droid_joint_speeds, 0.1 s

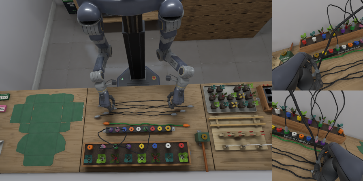R joints 1 -4 0 115 13 -71 14, 443 -144 84, 7 35 -93, 99 -14 2, 3, tips 18 34 106, 18 59 108, 7 45 62, -10 43 55, -22 42 50. L joints 18 5 3 114 28 -85 -2, 447 213 119, 5 -40 -92, -100 -8 -2, 3, tips 18 -34 106, 19 -59 108, 7 -45 62, -10 -43 56, -22 -42 51. Torso joints 658. Base. Camera 760 55 1143, -37 -4 -93, 2 100 -5

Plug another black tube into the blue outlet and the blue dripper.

[-0.01, -0.01, -0.06, -0.13, 0.05, 0.42, 0.63, 1.00, 0.000, 0.000, 0.000, 0.000, 0.000, 0.000, 0.000, 0.000, 0.000, 0.000, 0.000, 0.000, 0.000, 0.000, 0.000, -0.11, 0.06, -0.03, -0.13, 0.21, 0.32, 0.57, 1.00, 0.000, 0.000, 0.000, 0.000, 0.000, 0.000, 0.000, 0.000, 0.000, 0.000, 0.000, 0.000, 0.000, 0.000, 0.000, 0.000, 0.000, 0.000, 0.00]
